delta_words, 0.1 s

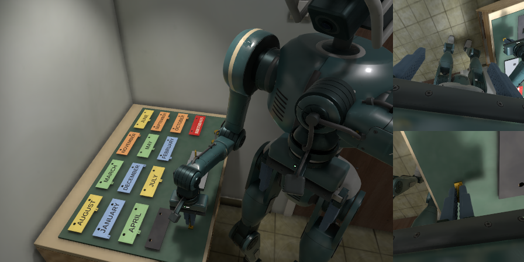R -32 811 528, 1 100 0, -97 1 23, 6. L 167 424 312, 0 100 0, -71 0 70, 110. Base. Camera 862, -1 64 77, 100 2 0

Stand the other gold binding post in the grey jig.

R up 4 tipaway 0 close 6 B500500500
